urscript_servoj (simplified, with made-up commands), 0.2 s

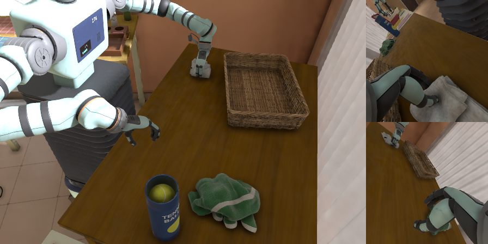R joints 14 94 -8 125 105 -50 12, 430 -299 951, 7 6 -100, 77 64 9, 44, tips 13 11 104, 18 68 105, 4 68 106. L joints 37 65 -34 98 115 -84 -33, 453 294 803, -1 16 -99, -10 98 17, 25, tips 13 -17 105, 18 -55 105, 4 -54 105. Torso joints 215. Base. Camera 686 -743 1514, -21 68 -70, 96 29 0
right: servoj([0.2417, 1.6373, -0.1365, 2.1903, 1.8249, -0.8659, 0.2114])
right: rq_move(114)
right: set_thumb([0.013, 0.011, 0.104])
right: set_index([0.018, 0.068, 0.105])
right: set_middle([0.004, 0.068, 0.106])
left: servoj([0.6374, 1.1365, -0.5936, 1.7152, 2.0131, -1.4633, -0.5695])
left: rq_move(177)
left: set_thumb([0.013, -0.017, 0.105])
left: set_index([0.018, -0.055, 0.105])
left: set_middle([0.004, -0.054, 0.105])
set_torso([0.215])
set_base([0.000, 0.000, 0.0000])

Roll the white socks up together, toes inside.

right: servoj([0.2466, 1.6359, -0.1396, 2.1897, 1.8248, -0.8686, 0.2134])
right: rq_move(113)
left: servoj([0.6291, 1.1381, -0.5887, 1.7098, 2.0198, -1.4604, -0.5827])
left: rq_move(207)
left: set_thumb([0.013, -0.023, 0.105])
left: set_index([0.018, -0.050, 0.105])
left: set_middle([0.003, -0.049, 0.105])
set_base([0.000, 0.000, 0.0004])
